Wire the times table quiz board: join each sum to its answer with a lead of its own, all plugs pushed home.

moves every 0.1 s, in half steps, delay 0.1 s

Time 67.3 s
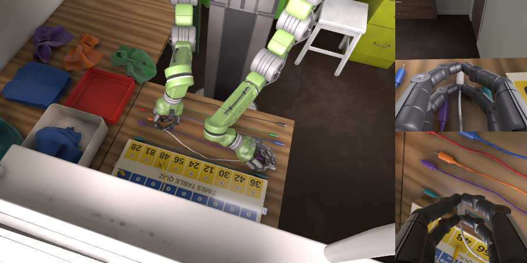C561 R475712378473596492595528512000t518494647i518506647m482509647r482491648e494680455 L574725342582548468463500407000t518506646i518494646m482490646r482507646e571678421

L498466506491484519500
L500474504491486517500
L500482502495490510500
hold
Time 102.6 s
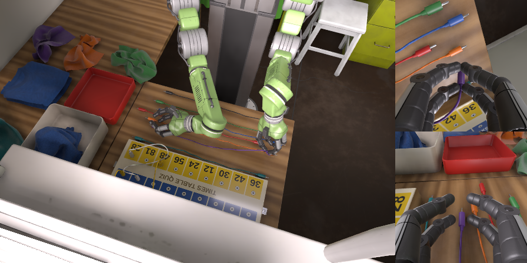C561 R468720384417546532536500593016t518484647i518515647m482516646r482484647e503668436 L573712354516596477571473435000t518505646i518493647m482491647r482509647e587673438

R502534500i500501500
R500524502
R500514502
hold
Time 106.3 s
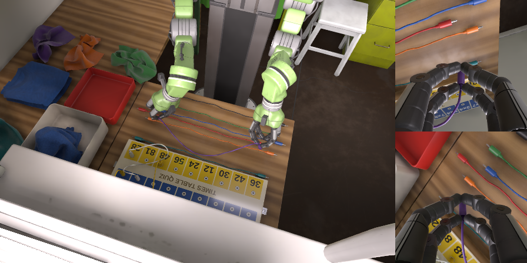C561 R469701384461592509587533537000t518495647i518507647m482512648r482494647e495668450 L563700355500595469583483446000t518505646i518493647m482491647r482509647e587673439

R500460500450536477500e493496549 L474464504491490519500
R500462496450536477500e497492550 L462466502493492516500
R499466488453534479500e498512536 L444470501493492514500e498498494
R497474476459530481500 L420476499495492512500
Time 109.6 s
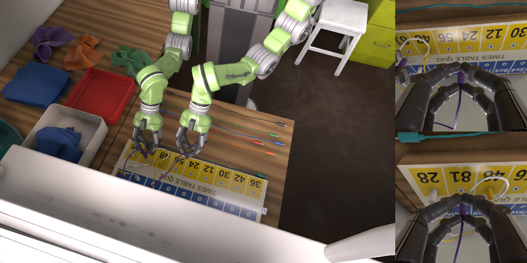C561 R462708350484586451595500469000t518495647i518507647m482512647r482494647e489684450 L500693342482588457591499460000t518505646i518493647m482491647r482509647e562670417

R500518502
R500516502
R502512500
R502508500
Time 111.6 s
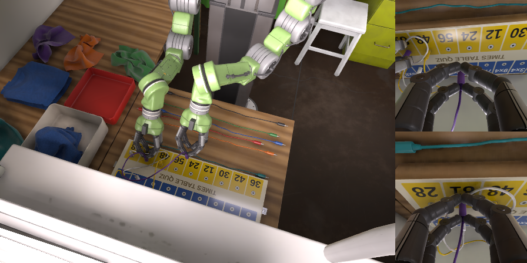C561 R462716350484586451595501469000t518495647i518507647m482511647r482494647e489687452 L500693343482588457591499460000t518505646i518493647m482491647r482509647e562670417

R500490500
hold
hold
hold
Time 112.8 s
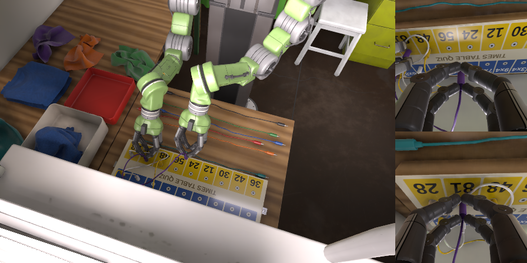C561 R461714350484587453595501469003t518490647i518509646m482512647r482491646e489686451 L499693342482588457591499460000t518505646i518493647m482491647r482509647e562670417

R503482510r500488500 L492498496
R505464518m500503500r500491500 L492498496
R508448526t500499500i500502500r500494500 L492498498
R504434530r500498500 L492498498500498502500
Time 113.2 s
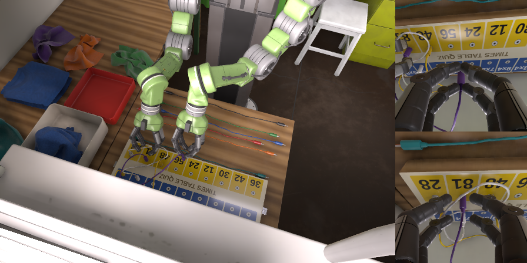C561 R462709353484586452595501469025t518480647i518520646m482521647r482477646e489685451 L497693341482588457591499460000t518505646i518493647m482491647r482509647e560669416

R493428522502498500500r500502500 L490498497
R466438502502494500500r500503500 L481498491498498500500
R437456478504492498500 L469498486498498500500
R411472459504492498500 L444498473496494502500
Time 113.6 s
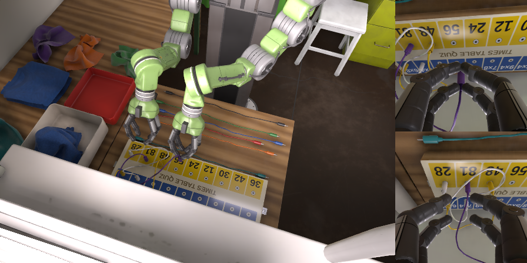C561 R458696355485587452596501472026t518479647i518521646m482521647r482478646e488682449 L494692339482588456592499461000t518505646i518493647m482491647r482509647e558669414

R403480450504490498500 L422498463494490502500
R411486455502490500500 L409502458494490502500
R430488466502494500500 L413508461494492504500
R459492481500496500500 L436522472496494504500
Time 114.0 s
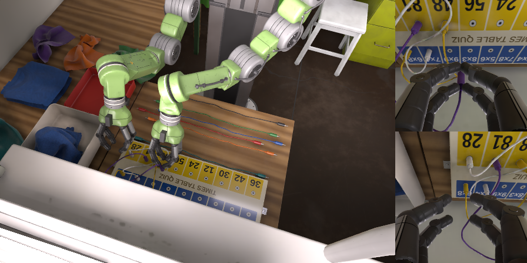C561 R439693345490588454598500478026t518479647i518521646m482521647r482479646e477675436 L478693331484587453594499467000t518505646i518493647m482491647r482509647e547663408

R484492493 L463534486
R500496500 L488532495498498502500
L500522500
L502512500
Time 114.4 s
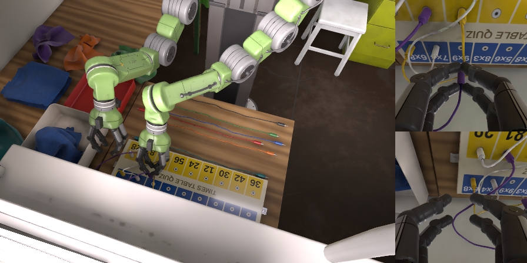C561 R435692343491588454598500479026t518479647i518521646m482521647r482479646e473672433 L470699328485586451595499470000t518505646i518493647m482491647r482509647e540660405

hold
hold
hold
hold
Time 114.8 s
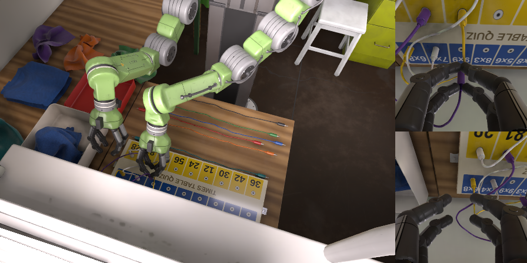C561 R435692343490588454598500479026t518479647i518521646m482521647r482479646e474672433 L470701327485586451595500470000t518505646i518493647m482491647r482509647e540660405

hold
R504496502 L504496502
hold
hold
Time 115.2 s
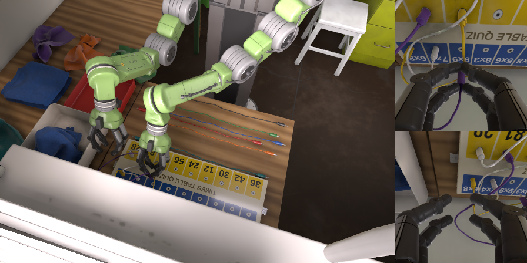C561 R435692343490588454598500479026t518479647i518521646m482521647r482479646e474672433 L470700328484586451595500469000t518505646i518493647m482491647r482509647e540661405

hold
hold
hold
hold
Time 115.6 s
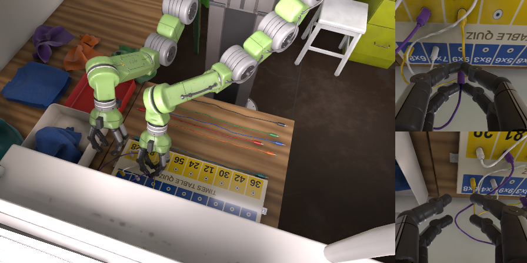C561 R435692343490588454598500479026t518479647i518521646m482521647r482479646e474672433 L470701327484586451595500470000t518505646i518493647m482491647r482509647e540661405

hold
L494502504498500502500
L486508507496500502500
L484522507494502502500
L488534507
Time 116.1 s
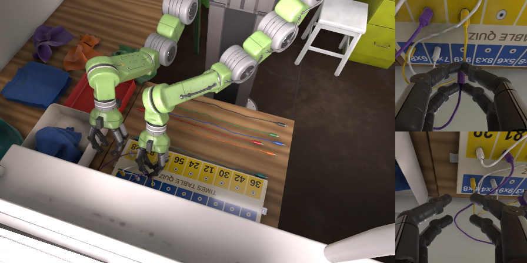C561 R435692343490588454598500479026t518479647i518521646m482521647r482479646e474672433 L469702328484585450595500470000t518505646i518493647m482491647r482509647e540661405

L502534504
L512522497
L520510495
L518498497
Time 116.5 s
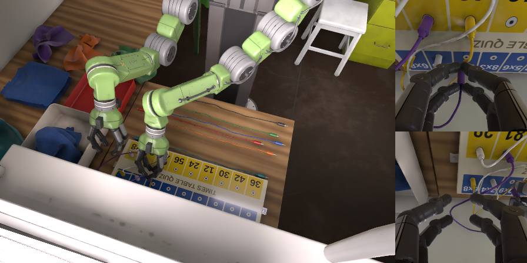C561 R435692343490588454598500479026t518479647i518521646m482521647r482479646e474672433 L468708328483584449595500469000t518505646i518493647m482491647r482509647e540663406

hold
hold
hold
hold
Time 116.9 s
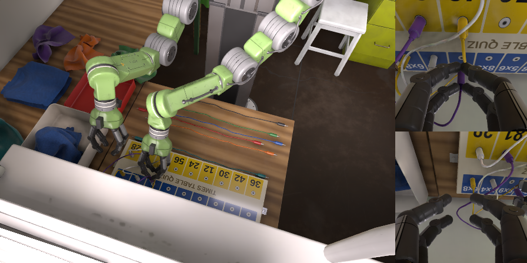C561 R435692343490588454598500479026t518479647i518521646m482521647r482479646e474672433 L470708328483584449595500469000t518505646i518493647m482491647r482509647e542664406

hold
hold
hold
hold
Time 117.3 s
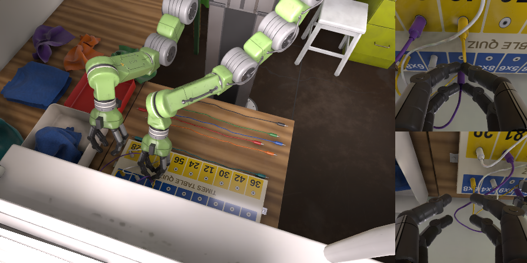C561 R435692343490588454598500479026t518479647i518521646m482521647r482479646e474672433 L470708328483584449595500469000t518505646i518493647m482491647r482509647e542664406

hold
hold
hold
L502488502
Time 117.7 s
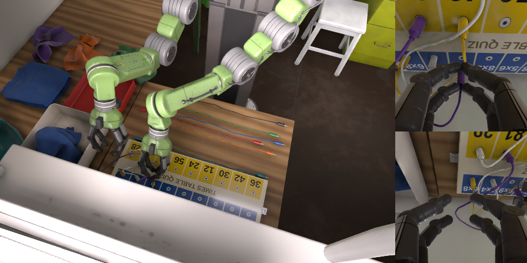C561 R435692343490588454598500479026t518479647i518521646m482521647r482479646e474672433 L470708328483584449595500469000t518505646i518493647m482491647r482509647e542664406

L500474502498498500500
L492464504
L484462507
L475478510
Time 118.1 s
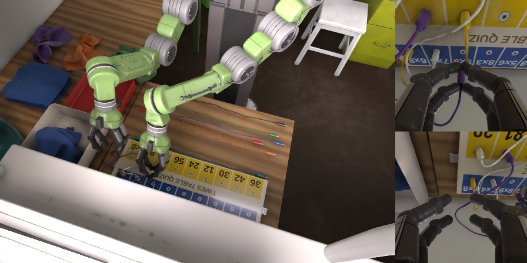C561 R435692343490588454598500479026t518479647i518521646m482521647r482479646e474672433 L469703328483584448595500470000t518505646i518493647m482491647r482509647e541663406

L471500512
L479526509
L488540507
L502544502
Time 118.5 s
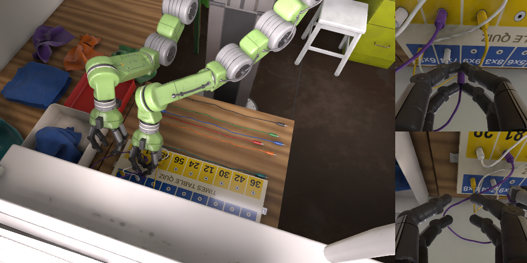C561 R435692343490588454598500479026t518479647i518521646m482521647r482479646e474672433 L463705330484584448595500470000t518505646i518493647m482491647r482509647e537660406

L512534497
L524522495
L530506494
L530494494
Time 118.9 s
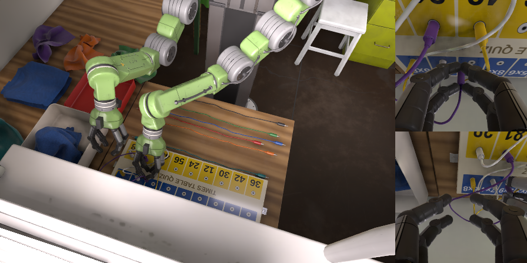C561 R435692343490588454598500479026t518479647i518521646m482521647r482479646e474672433 L466711329483584448595500470000t518505646i518493647m482491647r482509647e538663406

L526488494
L518484495
L510486497
L504490500
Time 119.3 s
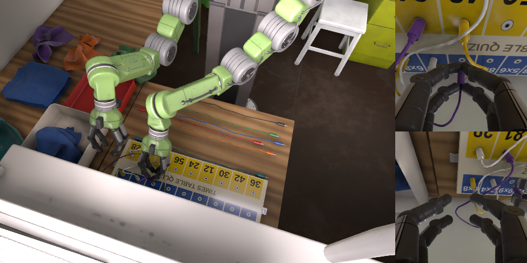C561 R435692343490588454598500479026t518479647i518521646m482521647r482479646e474672433 L470709328483584448595500469000t518505646i518493647m482491647r482509647e542665407

hold
hold
hold
hold
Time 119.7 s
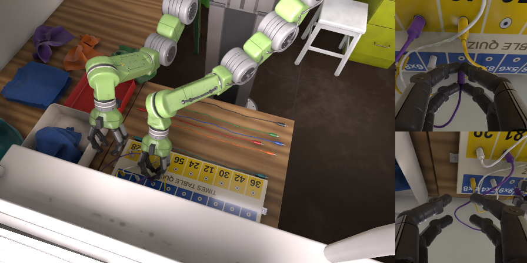C561 R435692343490588454598500479026t518479647i518521646m482521647r482479646e474672433 L470708327483584448595500470000t518505646i518493647m482491647r482509647e542665407

hold
hold
hold
hold
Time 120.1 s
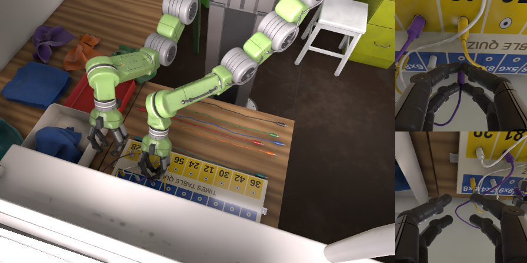C561 R435692343490588454598500479026t518479647i518521646m482521647r482479646e474672433 L470708327483584448595500470000t518505646i518493647m482491647r482509647e542665407

hold
hold
hold
L504504502502500500500
L504510502504500498500
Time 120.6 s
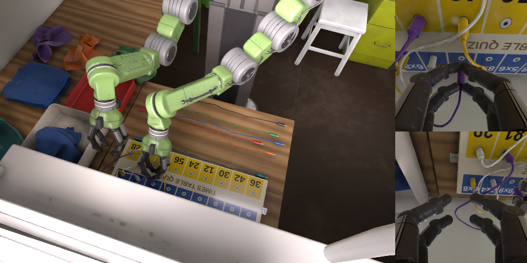C561 R435692343490588454598500479026t518479647i518521646m482521647r482479646e474672433 L470708327483584448595500470000t518505646i518493647m482491647r482509647e542665407

L502518502
L502520502502500500500
L502518502
L502510502
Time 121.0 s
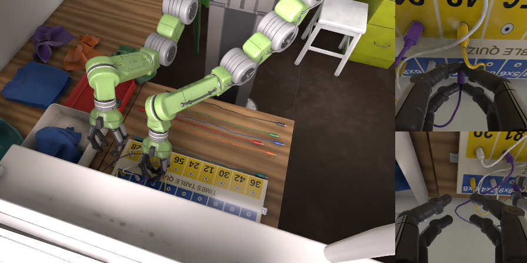C561 R435692343490588454598500479026t518479647i518521646m482521647r482479646e474672433 L470712328484585450595499470000t518505646i518493647m482491647r482509647e541665406

L502506502
L504504502
hold
hold
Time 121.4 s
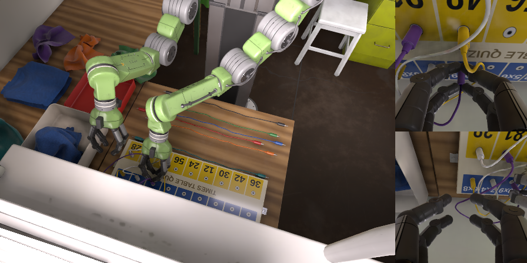C561 R435692343490588454598500479026t518479647i518521646m482521647r482479646e474672433 L470713328484585450595500470000t518505646i518493647m482491647r482509647e541665406

hold
L504508502
L504514504
L504524506
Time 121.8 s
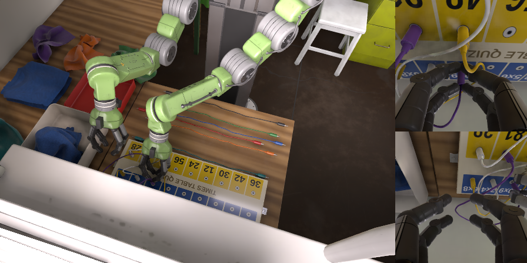C561 R435692343490588454598500479026t518479647i518521646m482521647r482479646e474672433 L470713327484585450595500470000t518505646i518493647m482491647r482509647e541665406

L504532506
L504534506
L506538506
R502500498 L506538506
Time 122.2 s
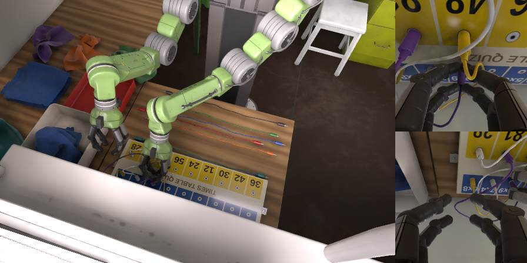C561 R436692344490588454598500479026t518479647i518521646m482521647r482479646e474672433 L470715328483584448595500470000t518505646i518493647m482491647r482509646e542666407

hold
L506518504
L506506502
L504496500
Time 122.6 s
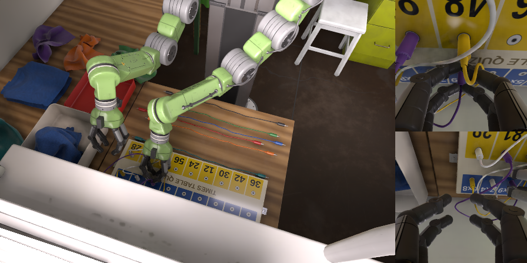C561 R436692343490588454598500479026t518479647i518521646m482521647r482479646e474672433 L470716328483584448595500470000t518505646i518493647m482491646r482509646e542667407

L504490500
L504488502
L502490502
hold
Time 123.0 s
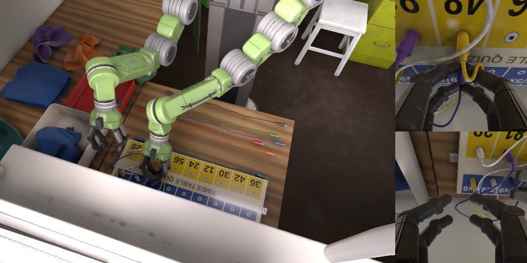C561 R435692343490588454598500479026t518479647i518521646m482521647r482479646e474672433 L470716328484585450595500470000t518505646i518493647m482491647r482509647e541666406

hold
hold
Rt500499500i500501500m500501500r500499500 Lt500497499
R504500504 Lt500503500i500499499m500500499r500500499
R504500506502500500500t500499500 Lt500512500i500490500m500491500r500509500
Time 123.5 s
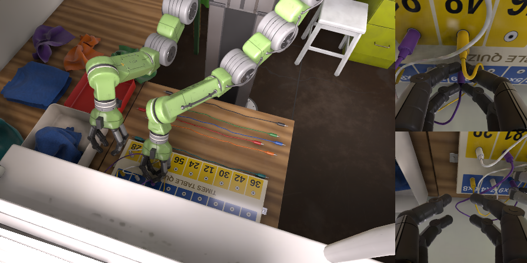C561 R435692343490588454598500479026t518479647i518521646m482521647r482479646e474672433 L470715328484585450595500470000t518505646i518493647m482492647r482508647e541666406

R506500508 L502494502t500516500i500486500m500487500r500513500
R507500510502500500500 L504490504m500487500r500512500
R507502512502500500500 L506484508m500493500
R511504519508502500500 L509468515i500497500m500497500
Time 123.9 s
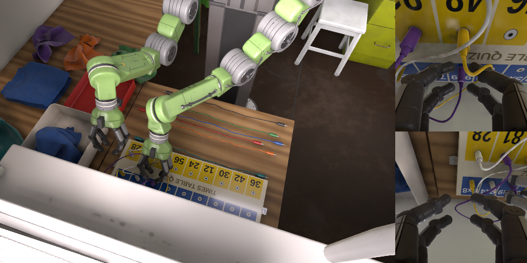C561 R436693344491589455598500479028t518478647i518522646m482522647r482478646e474673433 L470714328484585450595500470022t518520647i518481646m482481647r482519647e541665406

R518508533514504497500 L512454525
R529516550524506495500 L522440529502500500500i500499500
R538528564531506490500 L536438532504500498500
R543542574539508490500 L560446526508500496500
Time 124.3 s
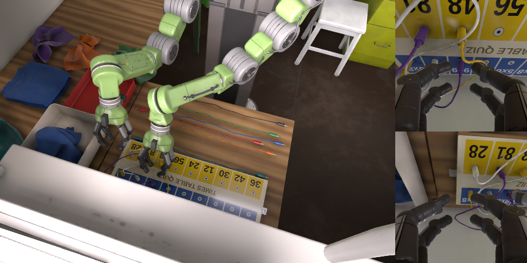C561 R439695351491593464597500477028t518478647i518522646m482522647r482478646e476672435 L472705332484585450595500469027t518522647i518478647m482478646r482522646e543666409

R545554577541508489500 L581462517514500495500
R540562570537508490500 L607482507518500495500
R534566556530506492500 L624498500520500493500
R522556539522504495500 L632508496521498491500
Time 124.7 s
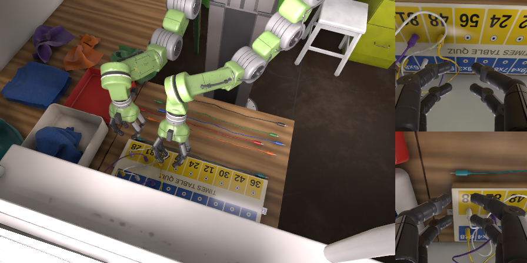C561 R447705367497599489596500471028t518478647i518522646m482522647r482478646e479672439 L488697336485589457595501469028t518522647i518478647m482478646r482522646e552668410

R514542525514502497500 L634510496521498491500e558498494
R507524514 L632512496521500491500e556494497
R504510506 L630514496521500491500
L628518496521500491500
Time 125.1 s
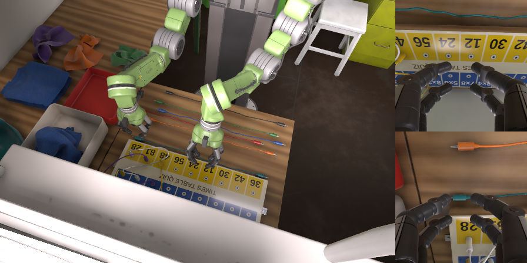C561 R450715373499600500595501469028t518478647i518522646m482522647r482478646e481673441 L514699336490595470595500469028t518522647i518478647m482478646r482522646e564669411

L626522496522500493500
L624526496522498493500
L622530496521498491500
L616534497519500491500
